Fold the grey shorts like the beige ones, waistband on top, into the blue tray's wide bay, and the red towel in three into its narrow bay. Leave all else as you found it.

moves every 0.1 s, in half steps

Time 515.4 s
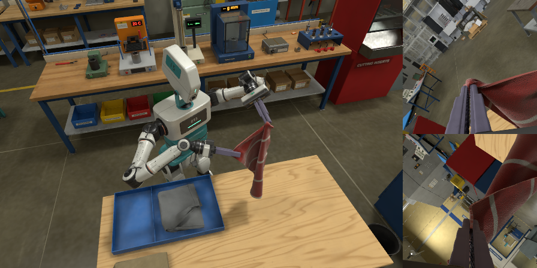C544 R538721440598517486502554584003e409743426 L570687456528531409419558495004e580712568

R481484497486506507500 L494502513496500526500
R481484497488506508500 L494502513499498526500
R481484497488506508500 L494504513500498524500
R481484497487504509500e493474502 L493504515500498524500
R483484498487504509500e493472502 L493506515502496525500
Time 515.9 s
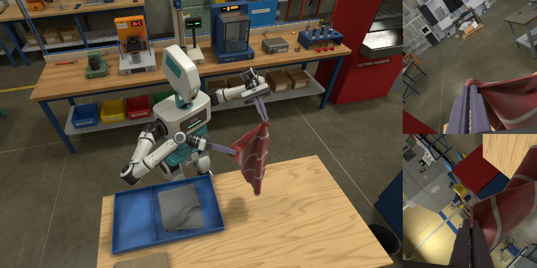C544 R533717439595523479501564577003e408737427 L568688460521537409407537493004e581713570

R483482498489504509500 L494504513502496525500
R483482498489506509500 L494502513502498525500
R483482498487506509500 L494504513502498525500
R483482498487504509500 L493504515502498525500
R483482498488504508500 L491504513502498525500
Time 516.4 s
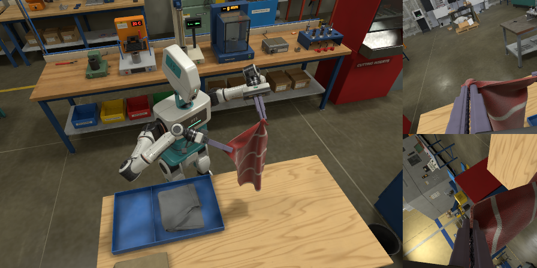C544 R528712439592528472499572569003e408730427 L566689464514542411401514491004e581714570

R483480498489504509500 L491504513502496525500
R484480500488506511500 L493504515502496525500
R484480500487506509500 L493504515502498525500
R486480501488504508500 L493504515502498525500
R487480500489504509500 L492504512502498525500e502502513
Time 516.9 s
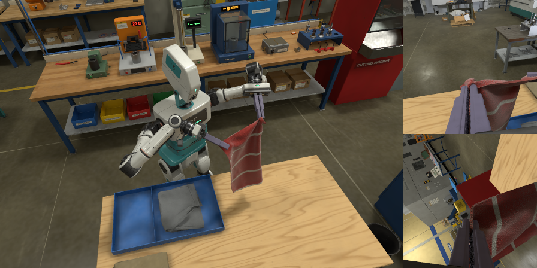C544 R524707439588532465495579561003e409724429 L563690467505546412401490489004e582715572

R487478500488504511500 L492504512502496525500
R486478501487506509500 L493504515502496525500
R486478501488506508500 L491506513502498525500
R489478501488504508500 L491506513500498524500
R490478502489504509500 L491504513500498524500
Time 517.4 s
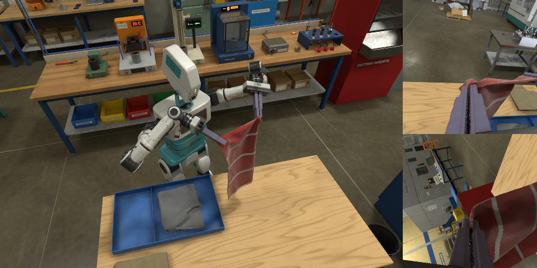C544 R520701439583536457491585552003e412717430 L561692471497548412407467486004e583716574

R490478502488504511500 L491504513502498525500
R492476501487504509500 L491504513502498525500
R493476502488506508500 L491506513502496525500
R495476503488506508500 L492506512502496525500
R495478503488504508500 L492504512502498523500
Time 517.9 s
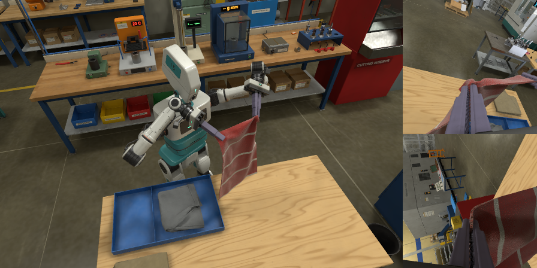C544 R518694440578537449485589543003e416709433 L559693474488547413417446483004e584719577

R496488502493502505500 L495502509502500513500
hold
hold
hold
hold
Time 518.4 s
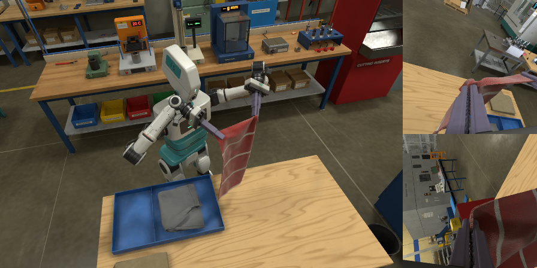C544 R518693440577538448484589542003e417708434 L558693475486548413419444482004e584720577

hold
hold
hold
hold
hold
